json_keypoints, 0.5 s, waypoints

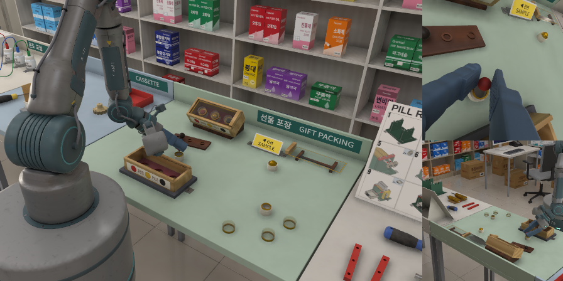R 489 -52 902, 49 -57 -66, -56 -78 26, 20. Base. Camera -410 -631 1574, 76 40 -52, 47 -88 2
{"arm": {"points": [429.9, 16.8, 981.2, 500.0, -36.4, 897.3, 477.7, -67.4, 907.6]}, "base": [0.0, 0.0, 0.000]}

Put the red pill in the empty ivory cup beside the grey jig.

{"arm": {"points": [423.8, 18.5, 972.7, 497.8, -29.0, 886.6, 466.9, -71.7, 900.9]}, "base": [0.2, 0.0, 0.000]}
